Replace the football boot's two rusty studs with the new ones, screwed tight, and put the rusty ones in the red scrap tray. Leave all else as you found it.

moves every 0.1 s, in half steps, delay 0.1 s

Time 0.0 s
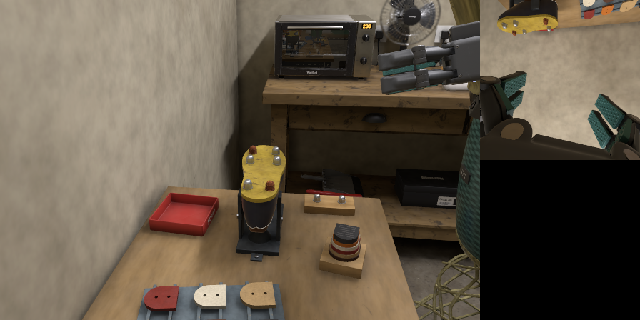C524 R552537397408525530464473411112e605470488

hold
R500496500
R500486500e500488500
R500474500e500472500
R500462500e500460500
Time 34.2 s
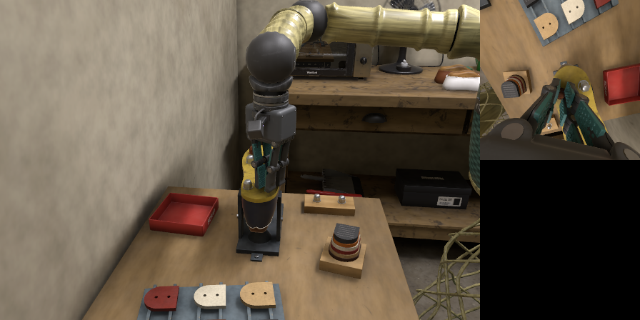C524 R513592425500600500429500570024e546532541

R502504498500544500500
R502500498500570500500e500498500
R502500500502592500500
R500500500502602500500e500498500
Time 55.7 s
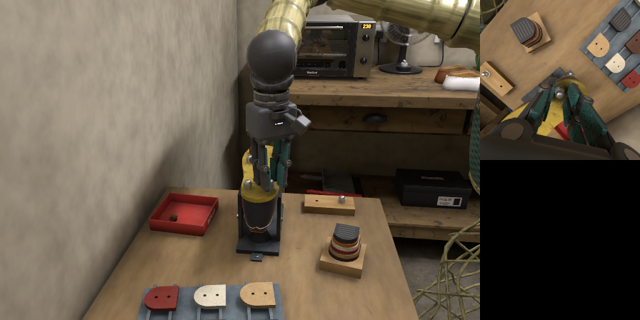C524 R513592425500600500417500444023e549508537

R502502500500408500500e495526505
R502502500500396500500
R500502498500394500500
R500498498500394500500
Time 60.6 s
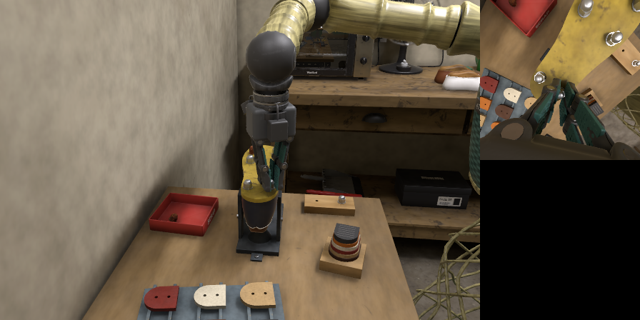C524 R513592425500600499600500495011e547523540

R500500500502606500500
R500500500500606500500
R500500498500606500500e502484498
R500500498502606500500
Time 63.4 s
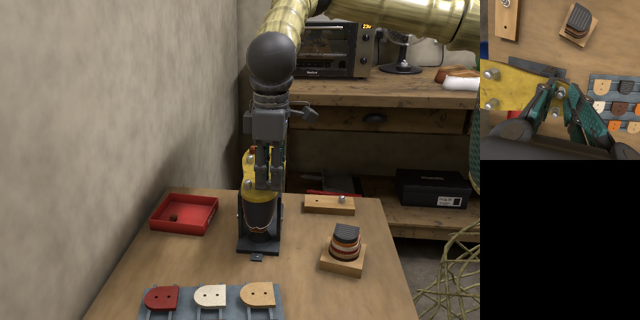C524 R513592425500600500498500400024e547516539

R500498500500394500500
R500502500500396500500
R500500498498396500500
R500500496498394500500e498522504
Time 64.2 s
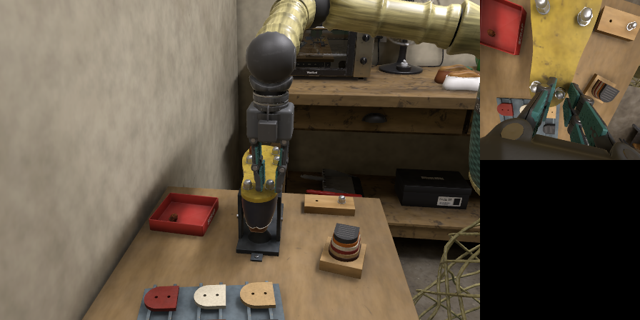C524 R513592425500600500600500508024e547523540

R500500500500394500500
R500502500500396500500
R500500500500396500500
R500498498500394500500e498512498
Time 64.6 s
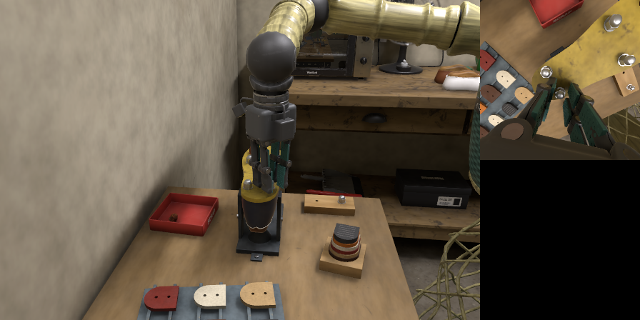C524 R513592425500600500565500576024e546526541

R500500498500394500500
R500500500500394500500
R502500502500394500500e500516504
R502500500500396500500
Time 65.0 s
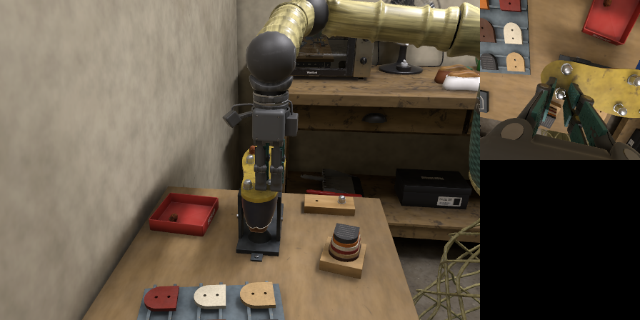C524 R513592425500600500501500600024e546529541

R500502500500398500500
R498498498500408500500
R500498498500426500500
R500498498500454500500
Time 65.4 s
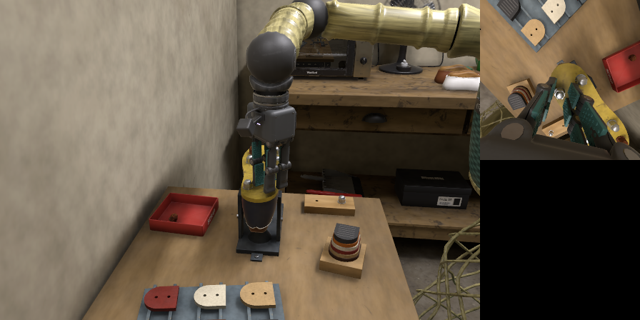C524 R513592425500600500431500572024e546530541

hold
hold
R500500500500500500476
hold
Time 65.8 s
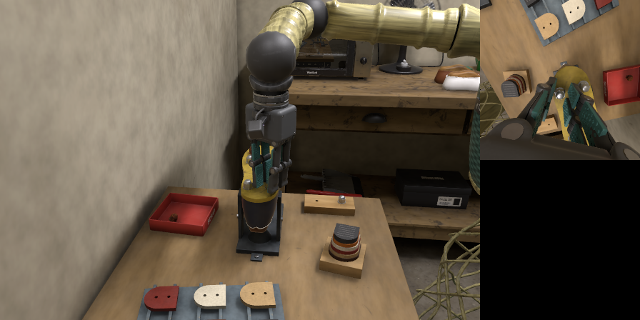C524 R513592425500600500426500567024e546530541

hold
hold
R500500500500502500500
R500500500500522500500e500502500
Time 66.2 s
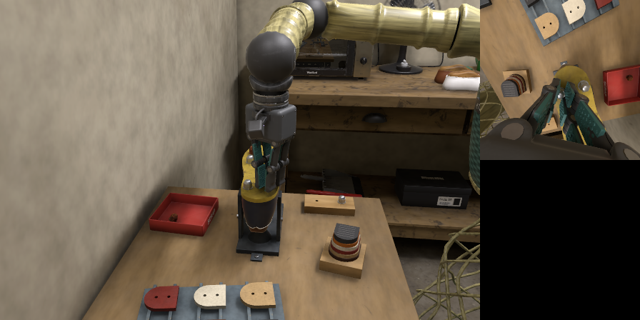C524 R513592425501600500426500567011e546530541

R500500500500548500500
R500500500500574502500e500498500
R500500500500594502500
R500500500500604500500
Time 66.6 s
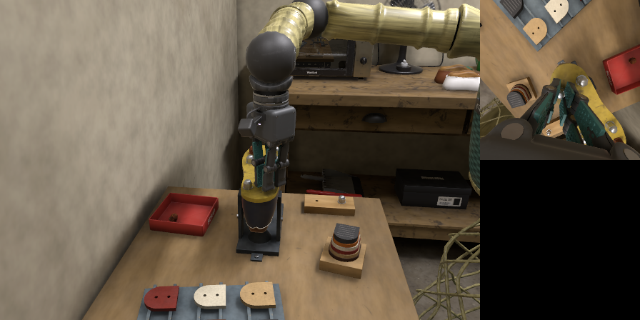C524 R513592425500600500468500595011e546529541

R500500500500604500500e500492498
R500500498500604500500
R500500498500602500500
R500500498500602500500e500492498
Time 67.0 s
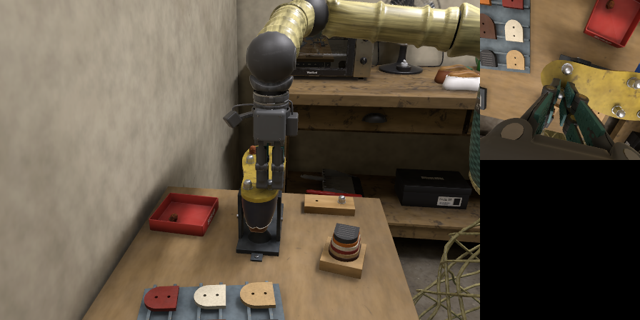C524 R513592425500600500535500594011e546527541

R500500500500604500500
R500500500500604500500
R500500500500604500500e500488496
R500500500500606500500
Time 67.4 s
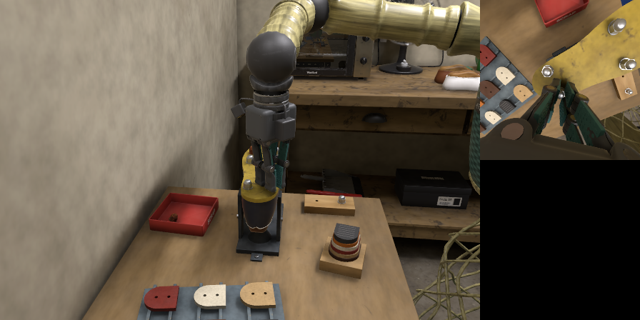C524 R513592425500600499594500534011e546524541

R500500500500606500500e500488496
R500500500500606500500
R500500498500606500500e500488496
R500500498500606500500
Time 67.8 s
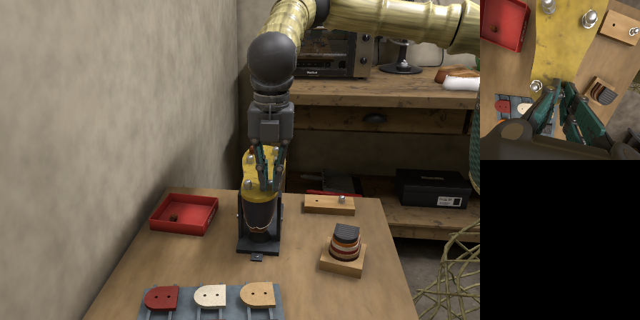C524 R513592425500600499594500466011e547521540

R500500498500606500500
R500500500500606500500e502486498
R500500500500604500500
R500500500500604500500
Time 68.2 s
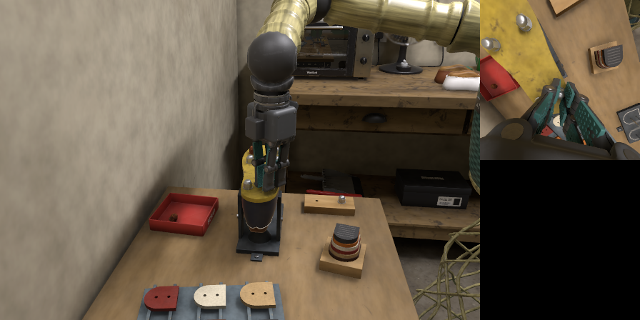C524 R513592425500600500533500406011e547518540

R500500500502606500500e501482492
R500500500502606500500
R500500500500606500500
R500500500500604500500
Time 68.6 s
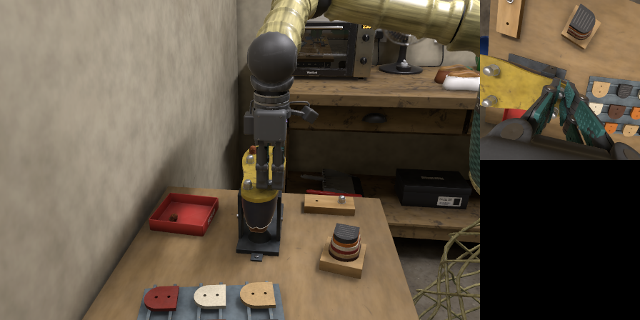C524 R513592425500600500466500406011e548514539

R500500500500606500500e503480492
R500500500500596500500
R500500500500580500500
R500500500502554500500
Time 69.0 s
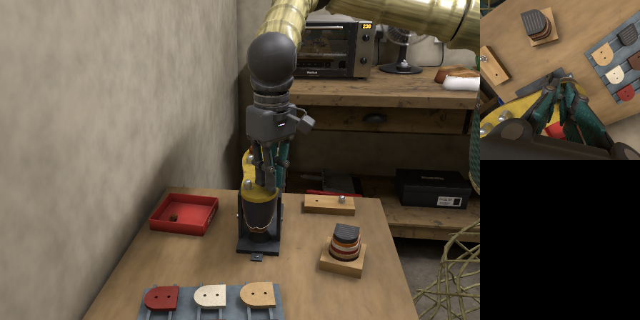C524 R513592425500600500412500453011e549509537

R500500500502524500500
R500500500500506500500
hold
hold
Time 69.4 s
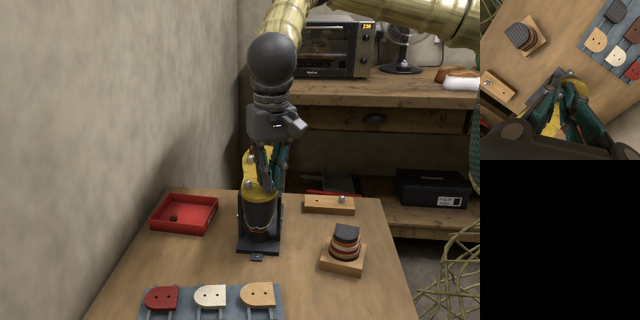C524 R513592425500600500405500470011e549508537

R500498500500492500513
R500498500500482500500
R500498500500470500500e498514504
R500500500500456500500
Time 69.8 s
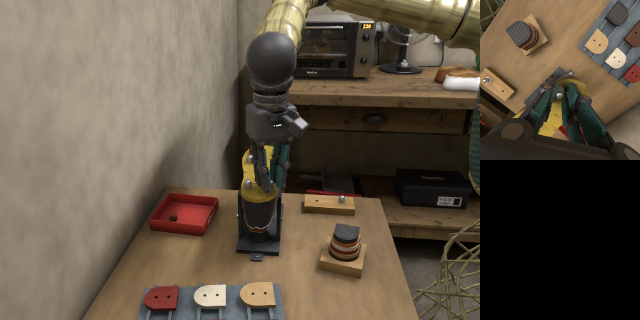C524 R513592425500600500409500458024e548509537

R500502500500430500500
R502502498500408500500
R502502498500396500500
R500500498500394500500e495526505
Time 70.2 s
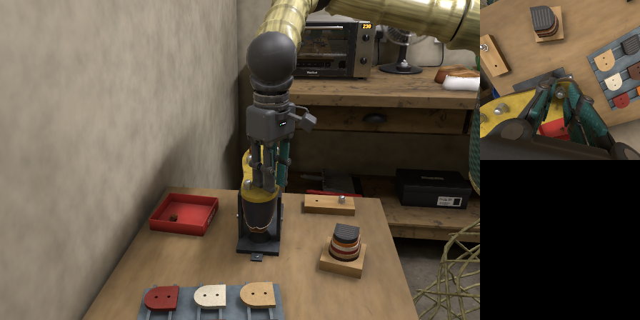C524 R513592425500600500443500418024e548513538

R500500500500396500500
R500500500500396500500
R500500500500394500500
R500500498500394500500e497524506
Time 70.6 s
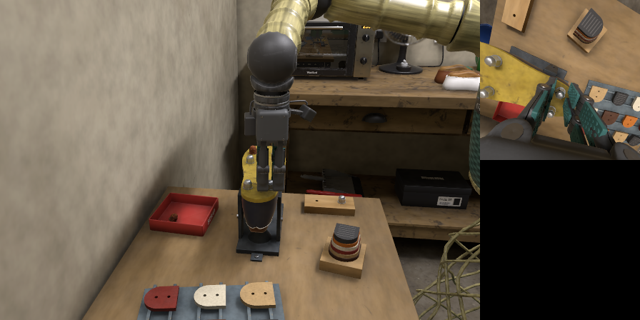C524 R513592425499600500527500404024e547517539

R500500500500394500500
R500500500500396498500
R500500500500394500500
R500500498500394500500e498518502
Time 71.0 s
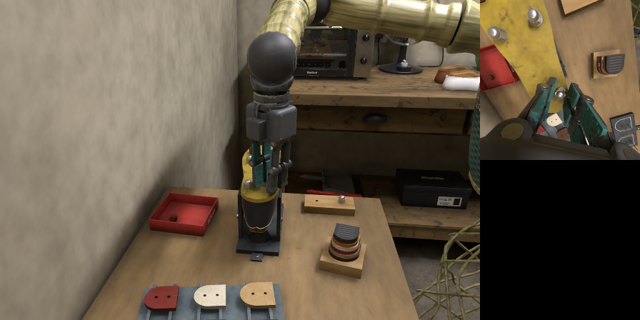C524 R513592425500600500588500452024e547521540

R500500500500396500500
R500500500500396500500
R502500500500394500500
R502500500500394500500e498516500
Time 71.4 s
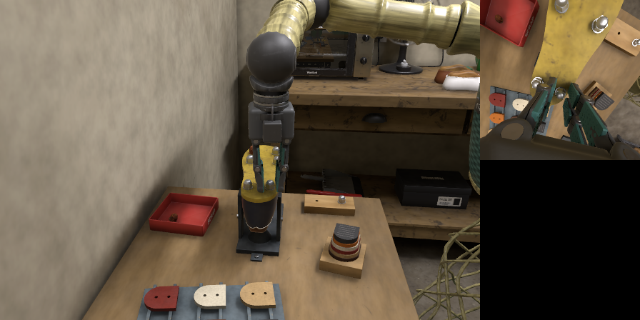C524 R513592425500600500596500528024e546524541

R500500500500396498500
R498500500500394498500
R500498498500394500500e498512498
R502500498500394500500
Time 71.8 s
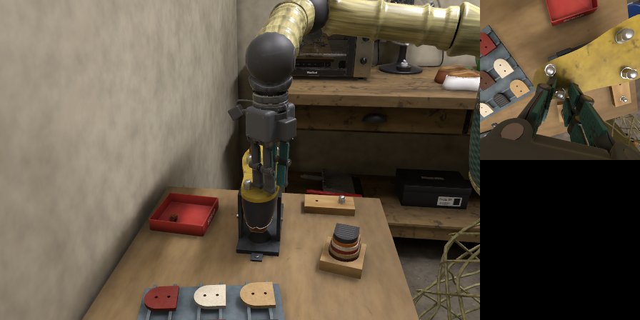C524 R513592425501600500557500582024e546527541

R500500500500394500500
R500500500500396500500
R500500500500396500500e500516504
R502500500500396500500
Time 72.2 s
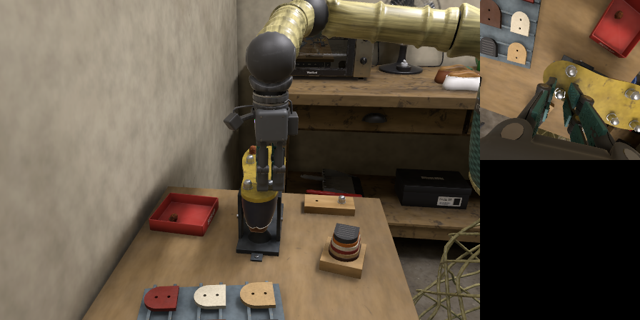C524 R513592425500600500481500598024e546529541

R500500500500410500500
R500500500500426500500
R500500500500456500500
R500500500500482500500
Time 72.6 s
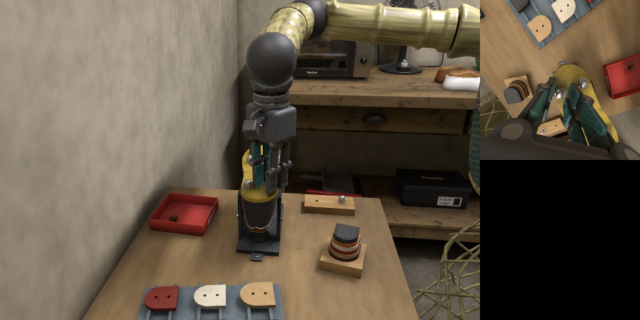C524 R513592425500600500428500569024e546530541

hold
hold
R500498500500502500476
hold
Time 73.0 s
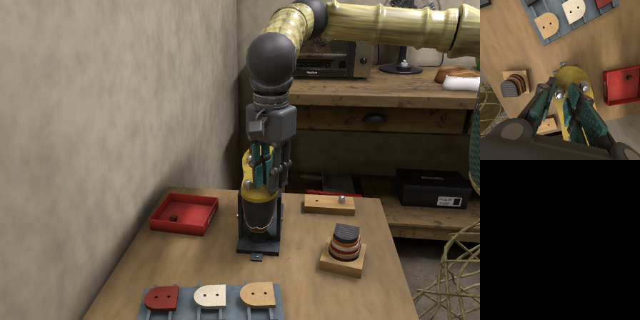C524 R513592425500600500426500567024e546530541

R500500500
hold
hold
hold
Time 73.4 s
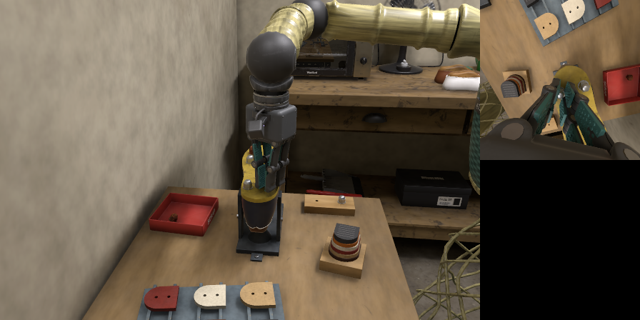C524 R513592425500600500426500567011e546530541

R500500500500510500500
R500500500500534500500
R500500500500560500500e500500500
R500500500500584500500
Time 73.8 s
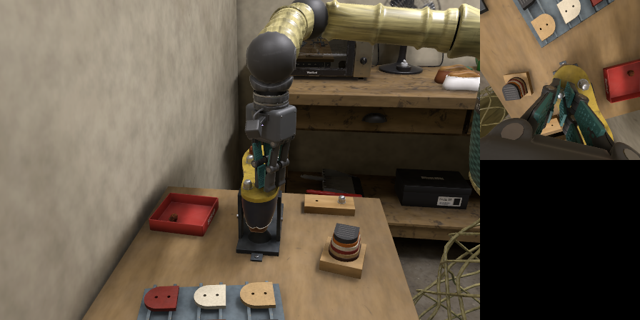C524 R513592425500600500438500579011e546530541

R500500500500600500500
R500500500500604500500e500492498
R500500498500606500500
R500500500500606500500e500492498
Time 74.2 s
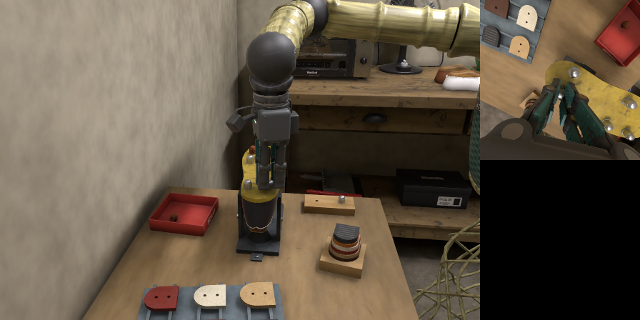C524 R513592425500600500507500600011e546528541

R500500500502602500500
R500500500502602500500e500492498
R500500500500602500500
R500500500500604500500
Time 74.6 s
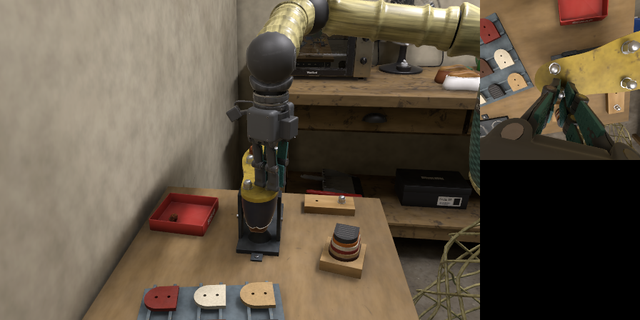C524 R513592425500600500574500567011e546526541

R500500500500606500500e500486496
R500500498500606500500
R500500500500606500500e500488496
R500500500502606500500
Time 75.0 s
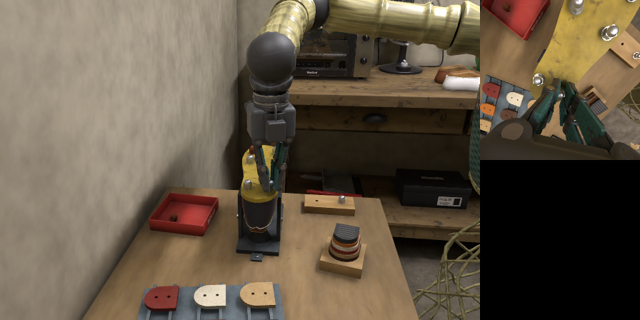C524 R513592425500600499599500485011e547523541

R500500500502606500500e500488496
R500500500500606500500
R500500500500606500500
R500500500502606500500e501484492
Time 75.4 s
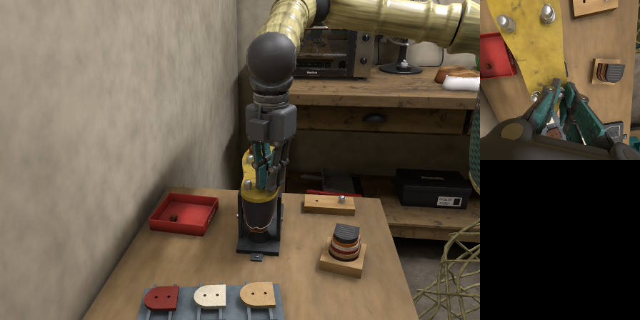C524 R513592425500600499567499426011e547520540

R500500500502606500500
R500500500500606500500
R500500500502604500500e502480496
R500500500502604500500
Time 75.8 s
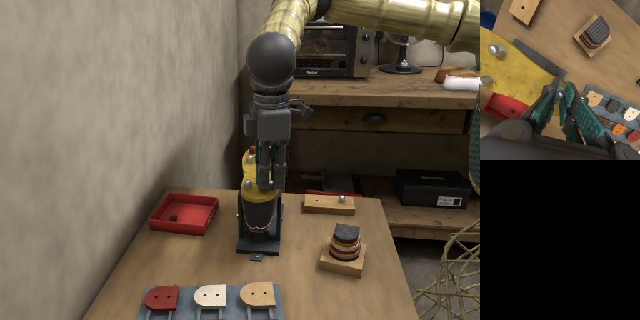C524 R513592425500600499495499400011e547516539

R500500500502606500500
R500500500502606500500e503478492
R500500500502604500500
R500500500502590500500
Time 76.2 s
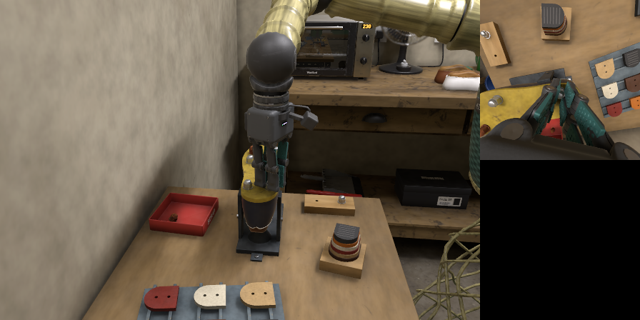C524 R513592425500600500420500440011e548511538

R500500500502568500500e502486496
R500500500502538500500
R500500500500514500500
hold
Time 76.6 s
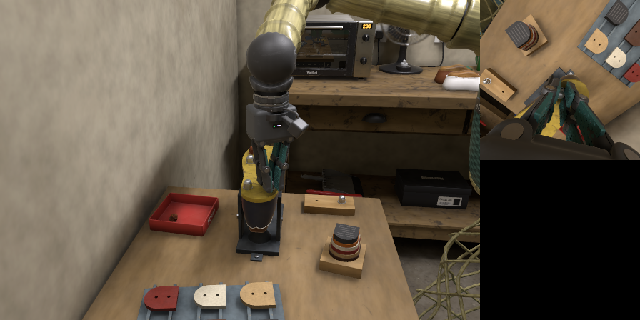C524 R513592425500600500405500469011e548510537

hold
R500498500500492500513
R500498500500482500500
R500500500500470500500
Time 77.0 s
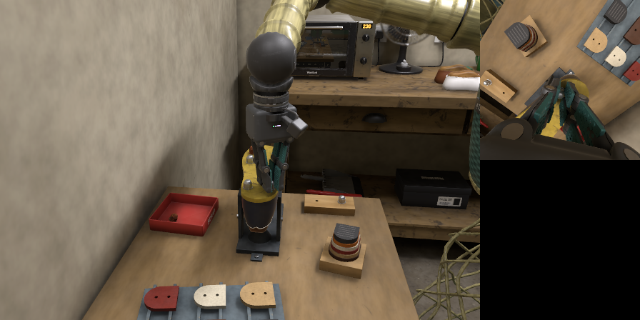C524 R513592425500600500407500464024e548510538

R500502500500456500500
R500502498500432500500
R500500498500408500500
R500498498500396500500e497526510
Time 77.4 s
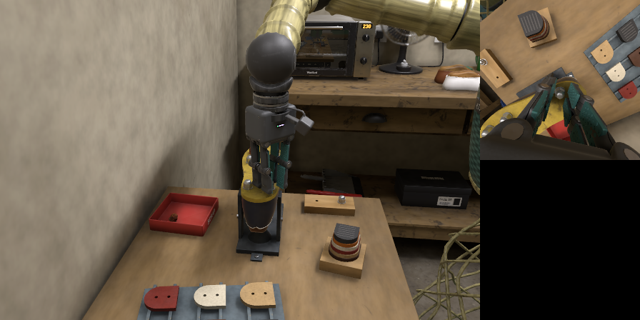C524 R513593425500600500435500424024e548512538

R500500500500394500500
R502502500500394500500
R502500498498394500500
R500498498500394500500
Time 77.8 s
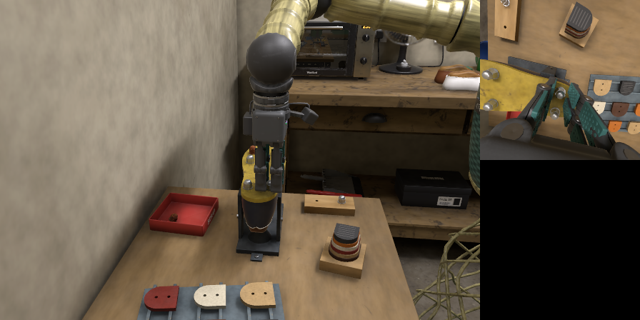C524 R513592425500600500499500400024e547517539

R500500500500396500500e497524506
R500500500500394500500
R500500500500394500500
R500500500500394500500
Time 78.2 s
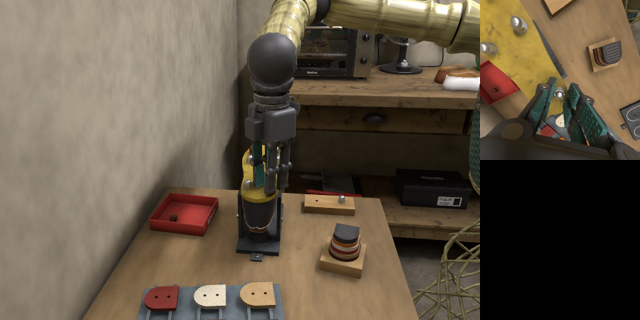C524 R513592425500600500570500428024e547521540

R500500500500394500500
R500500500500394500500e498520502
R500500500500394500500
R500500500500394498500
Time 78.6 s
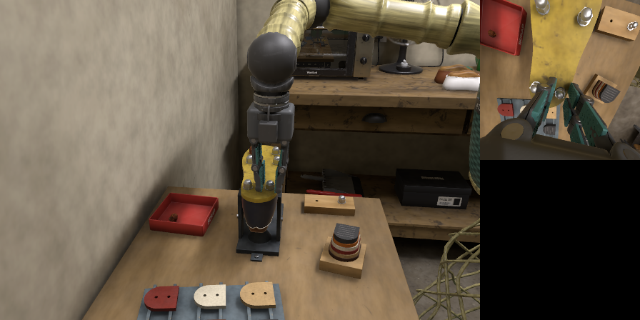C524 R513592425500600500600500508024e546524540

R500500500500396498500
R500500500500398500500
R500500500500400500500e498516500
R500498498500400500500
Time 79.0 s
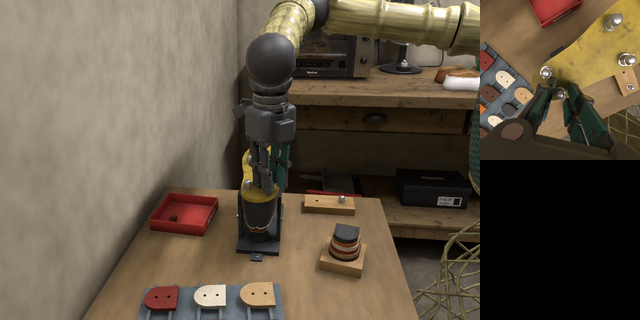C524 R513592425500600500573500569024e546527541

R500500498500400500500
R502500500500396500500
R502500500500396500500e500516504
R500500500500394500500
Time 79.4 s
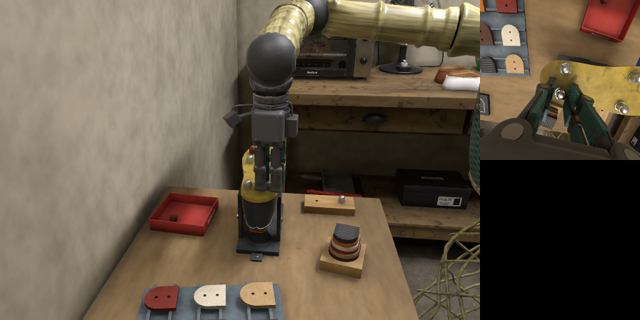C524 R513592425500600500505500600024e546529541

R500502500500396500500
R500498500500406500500
R500498500500422500500
R500500500500450500500
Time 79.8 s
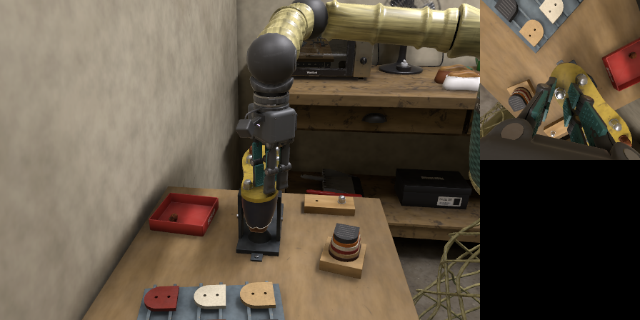C524 R513592425500600500437500578024e546530541

R500500500500478500500
hold
hold
R500500500500502500476
